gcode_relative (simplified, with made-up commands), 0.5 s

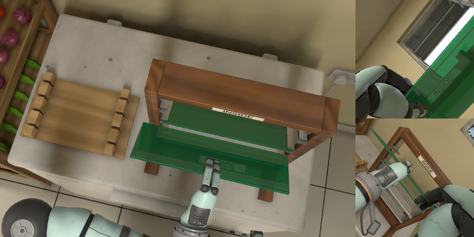R 311 -146 1353, 0 0 -100, 100 0 0, 81, tips 13 -10 103, 18 89 104, 3 90 105. L 487 -86 1280, 93 -10 -37, -36 7 -93, 0, tips 12 -35 105, 19 -46 105, 6 -46 106. Base. Camera 347 -17 2026, 29 0 -96, 8 -100 2

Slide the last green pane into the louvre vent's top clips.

T2 G91 G1 X14.9 Y-32.9 Z-0.6 A-0.2 B-3.4 C0.3 S0.0
T2 M100 (thumb) -1.1 0.9 0.9
T2 M100 (index) -0.4 -0.9 1.1
